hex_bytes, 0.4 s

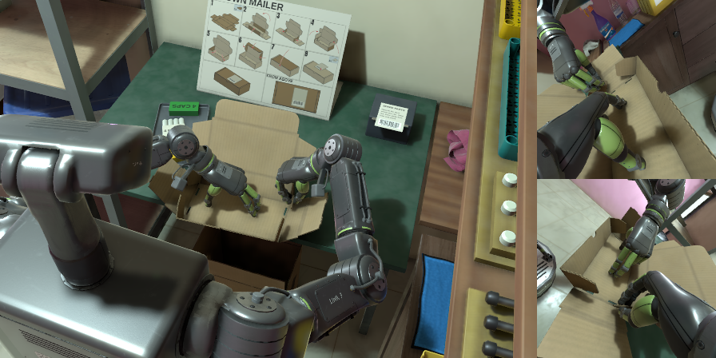R 77 1001 828, 3 100 3, -92 1 38, 1, tips 15 37 124, 23 51 124, 7 56 125, -10 40 66, -21 39 59. L -71 1039 829, 3 100 1, -98 3 19, 96, tips 15 12 122, 24 -106 124, 7 -106 125, -10 -40 66, -21 -39 60. Base. Camera 1889, 1 75 66, 100 -2 0

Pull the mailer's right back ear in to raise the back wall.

8F185B87E798510951FFF8188B679E7EB7A17D57FE7987C18017FF7D27FD7FB7DE8057FE7FD80080080014E8008008008008008007FB7F180F800800800800800800800800800
